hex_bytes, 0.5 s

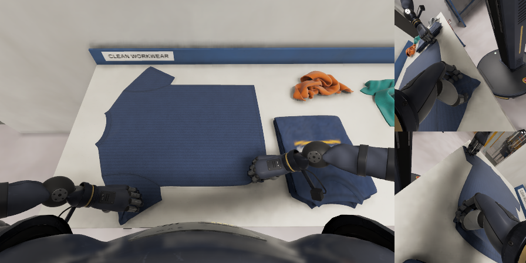R 223 655 177, 0 100 0, -100 0 0, 0, tips 15 49 120, 21 58 125, 4 56 124, -12 52 122, -28 54 109. L -234 653 80, 4 100 0, -100 4 0, 44, tips 15 -20 124, 21 -77 125, 4 -81 125, -13 -78 122, -28 -79 110. Base. Head 0 60. Camera 1470, 0 87 50, 100 0 0

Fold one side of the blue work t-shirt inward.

800800800800800800FFF8008008008008008008008008008008008008008008007FE7FC817800800800B0F7FC8258088008157F38008417F980086D8017FF875800800800800800800
